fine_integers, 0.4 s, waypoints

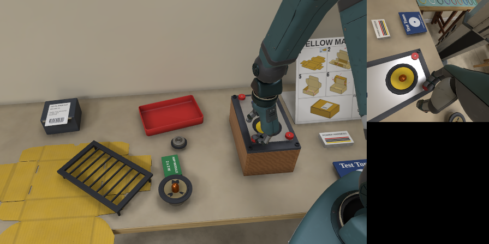R 413 -236 171, 56 -18 -81, -77 25 -59, 37, tips 15 21 125, 24 73 126, 7 73 126. Base. Camera 110 386 839, 49 -53 -69, -75 -66 -3
41276,-23599,17076,-15739,21678,-7063,3658,1493,2138,12461,2377,7288,12566,675,7305,12608,0,0,0

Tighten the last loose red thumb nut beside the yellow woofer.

42172,-23401,19038,-16070,21152,-7221,9067,1490,396,12462,2571,11080,12008,478,10926,12370,-4,-2,-2
